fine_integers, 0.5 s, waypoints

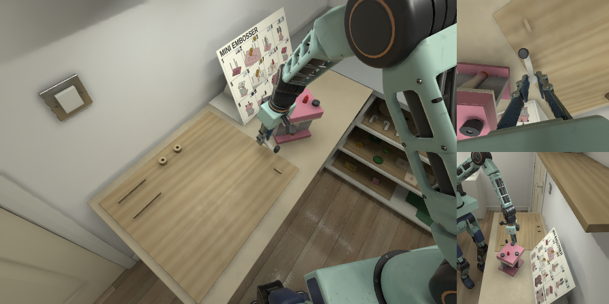R 543 112 75, 11 5 -99, -48 88 -1, 21. Base. Camera 68 356 743, 54 -14 -83, -18 -98 4
54284,11217,7460,-7462,29302,272,2070,0,0,0

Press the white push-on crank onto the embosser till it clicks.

56687,6547,20794,-12549,27969,-19,24,6,-1,1
